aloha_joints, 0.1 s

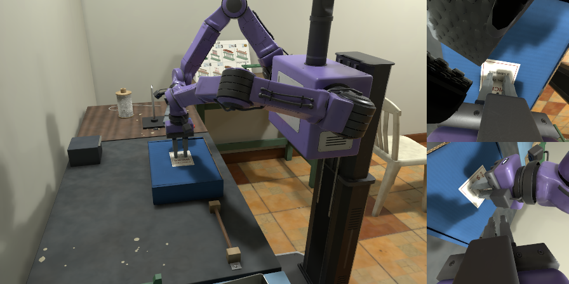R joints 152 15 -12 117 -127 58 -63, 498 -206 170, 34 72 -61, 26 55 80, 13. L joints 105 -12 63 69 -40 -82 6, 465 -130 76, 0 0 -100, -100 -1 0, 24. Torso joints 714. Base. Camera 560 968 626, -18 -89 -42, -98 19 0
[1.841, -0.203, 1.102, 1.201, -0.700, -1.431, 0.102, 0.25, 2.655, 0.267, -0.209, 2.050, -2.221, 1.004, -1.104, 0.14, 0.714, 0.000, 0.000, 0.000]

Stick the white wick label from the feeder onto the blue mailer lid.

[1.831, -0.211, 1.105, 1.180, -0.684, -1.446, 0.093, 0.26, 2.677, 0.254, -0.217, 2.057, -2.192, 0.993, -1.078, 0.57, 0.713, 0.000, 0.000, 0.000]
